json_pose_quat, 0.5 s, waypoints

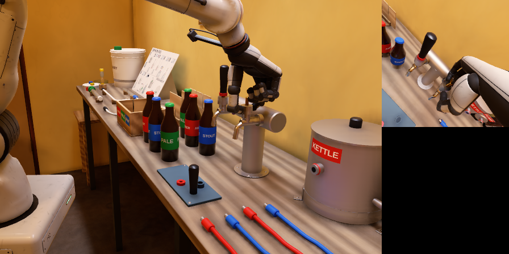R 663 177 216, 1 -1 -100, 80 60 0, 22, tips 24 37 155, 24 97 156, 9 62 105, -14 58 93, -30 55 85. Base. Camera 449 -704 467, 7 95 -31, 100 -6 1
{"arm": {"position": [0.663, 0.177, 0.216], "rotation": [0.007, 0.445, 0.895, -0.003], "gripper": 0.022, "thumb": [0.024, 0.037, 0.155], "index": [0.024, 0.097, 0.156], "middle": [0.009, 0.062, 0.105], "ring": [-0.014, 0.058, 0.093], "little": [-0.030, 0.055, 0.085]}, "base": [0.000, 0.000, 0.000]}

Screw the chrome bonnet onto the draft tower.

{"arm": {"position": [0.665, 0.180, 0.216], "rotation": [0.003, 0.107, 0.994, -0.002], "gripper": 0.021, "thumb": [0.024, 0.036, 0.155], "index": [0.024, 0.098, 0.157], "middle": [0.009, 0.062, 0.106], "little": [-0.030, 0.056, 0.084]}}
